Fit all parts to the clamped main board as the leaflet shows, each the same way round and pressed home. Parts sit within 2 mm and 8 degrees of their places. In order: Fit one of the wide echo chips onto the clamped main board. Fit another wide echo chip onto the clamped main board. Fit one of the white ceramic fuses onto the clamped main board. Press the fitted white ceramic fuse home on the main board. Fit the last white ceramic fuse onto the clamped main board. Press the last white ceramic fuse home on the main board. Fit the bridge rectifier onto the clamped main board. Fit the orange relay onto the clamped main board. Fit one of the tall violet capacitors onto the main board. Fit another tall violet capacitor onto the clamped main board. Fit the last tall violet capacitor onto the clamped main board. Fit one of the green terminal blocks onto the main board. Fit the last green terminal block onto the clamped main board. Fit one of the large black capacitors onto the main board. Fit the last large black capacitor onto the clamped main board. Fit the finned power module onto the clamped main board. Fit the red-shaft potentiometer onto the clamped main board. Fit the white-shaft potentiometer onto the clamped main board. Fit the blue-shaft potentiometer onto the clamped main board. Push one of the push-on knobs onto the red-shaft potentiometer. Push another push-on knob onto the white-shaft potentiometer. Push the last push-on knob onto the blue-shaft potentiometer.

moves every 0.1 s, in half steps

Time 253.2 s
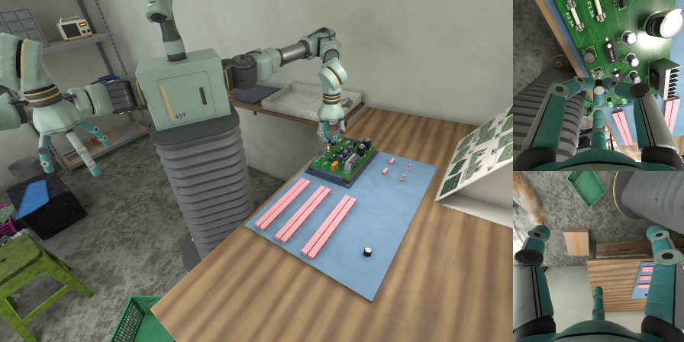C536 R384580384500600500596500527142t500418647i571541647m429541647e320548396 L557634468500600500586500448013t500515646i512493646m488493646e563561536

L499514502
hold
hold
L499500502
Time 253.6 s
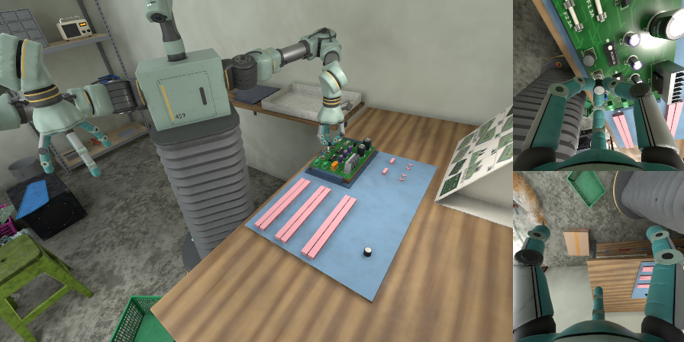C536 R384580384500600500596500527142t500418647i571541647m429541647e320548396 L557636468500600500586500448013t500515646i512493646m488493646e563561536

hold
hold
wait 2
L497496501
Lt500488494i489507494
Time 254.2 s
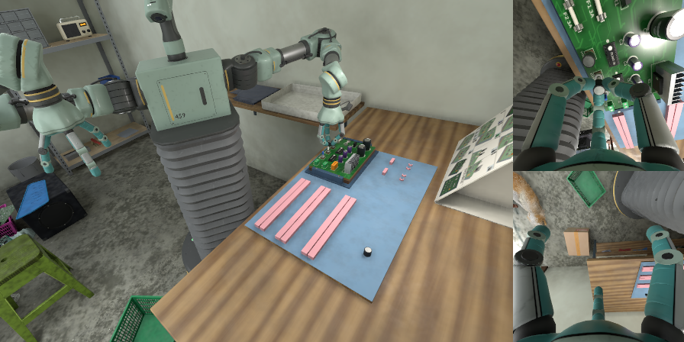C536 R384580384500600500596500527142t500418647i571541647m429541647e320548396 L557636468500600500586500448013t500515646i512493646m488493646e563561536

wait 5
L497498501
hold
hold
hold
L496500500497500501500
